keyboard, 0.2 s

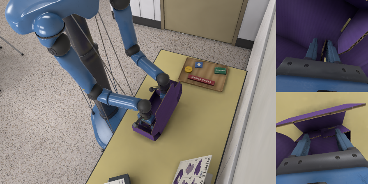R -86 1344 709, 0 100 1, -84 -1 55, 72. L 50 1370 886, 11 99 -9, 33 5 94, 27. Base. Camera 2189, -9 81 58, 99 11 0

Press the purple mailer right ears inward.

L> a5 r52 w2 k3 e1 l1
